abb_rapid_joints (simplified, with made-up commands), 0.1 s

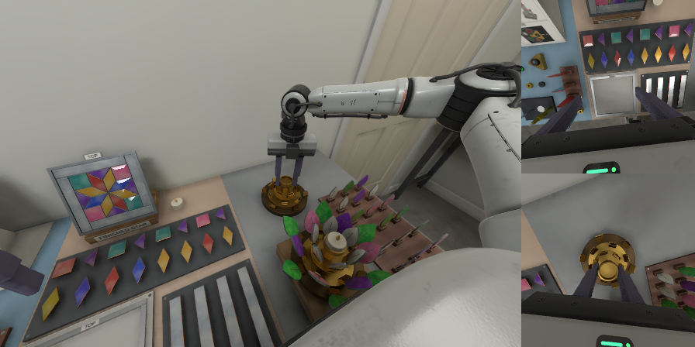R joints 109 53 -114 96 -79 80 69, 482 -299 78, 0 0 -100, -48 -88 0, 44. L joints 119 64 -93 120 -66 103 -121, 350 270 219, 0 0 -100, 0 -100 0, 128. Torso joints 308. Base. Camera 145 -37 477, 67 -34 -66, -44 -90 0
T_ROB_R: MoveAbsJ [109.2,52.7,-114.0,96.4,-79.2,80.5,68.8], v10, fine, tool0;
T_ROB_R: g_MoveTo 44.2;
T_ROB_L: MoveAbsJ [119.3,63.6,-92.7,120.4,-66.4,103.4,-120.6], v10, fine, tool0;
T_ROB_L: g_MoveTo 128.0;
Set_torso [307.9];
Set_base [0.0,0.0,0.0];

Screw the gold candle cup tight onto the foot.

T_ROB_R: MoveAbsJ [109.3,52.7,-114.1,96.4,-79.2,80.4,81.4], v10, fine, tool0;
T_ROB_R: g_MoveTo 38.4;
Set_base [0.0,0.1,0.0];
